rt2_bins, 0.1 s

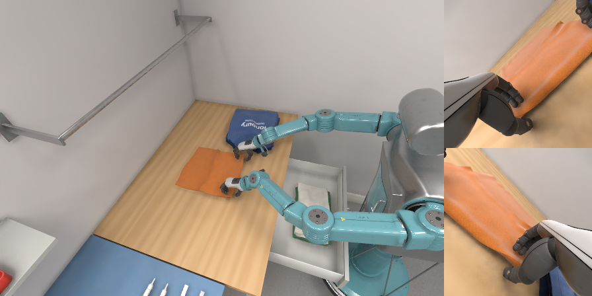R 773 -117 799, 14 0 -99, 99 6 14, 36, tips 15 21 124, 21 72 125, 4 73 125. L 758 118 799, 14 -1 -99, -99 5 -14, 35, tips 16 -22 124, 21 -71 126, 4 -72 125. Base. Camera 527 726 1730, 29 -66 -69, -94 -34 -6

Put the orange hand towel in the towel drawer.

0 129 128 128 128 125 128 179 128 129 128 128 127 128 128 127 128 128 128 128 128 128 128 186 128 127 128 128 130 128 128 129 128 128 128 128
